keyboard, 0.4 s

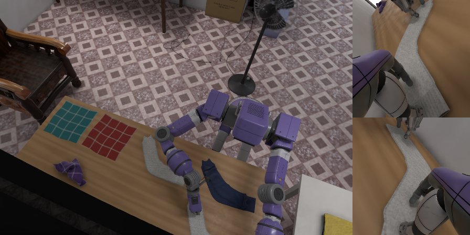R 126 1361 245, 0 100 0, 14 0 -99, 24, tips 15 20 124, 15 74 125, 6 44 74, -10 40 66. L 285 1357 12, -10 98 -18, 88 0 -47, 24, tips 15 -19 124, 15 -74 126, 6 -43 74, -10 -40 66. Base. Camera 2184, 1 86 52, 100 -1 0

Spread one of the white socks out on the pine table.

L> f1 s2 k1 x1 thumb 0 -1 1 index 0 1 0
